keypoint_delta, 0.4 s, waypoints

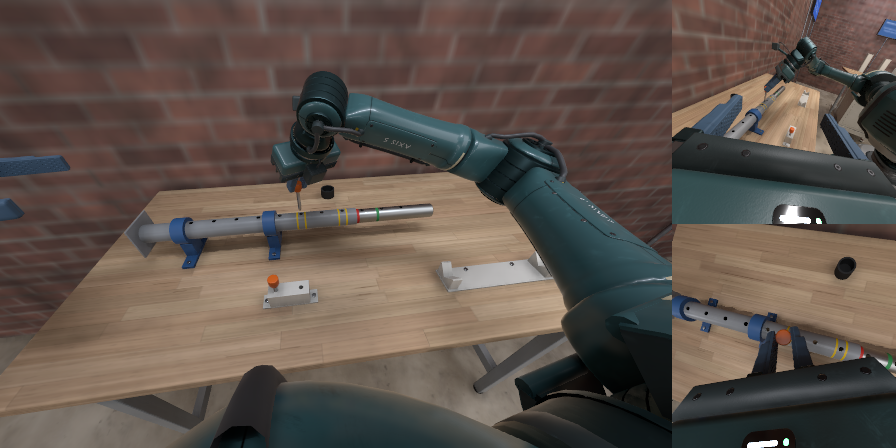R -83 248 423, -32 83 45, 83 1 56, 19. L -368 139 237, 91 7 41, 41 -1 -91, 110. Base. Camera 433, 0 65 76, 100 0 0

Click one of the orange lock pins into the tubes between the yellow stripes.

R498511505519500514488500492 L500501500 B500500500
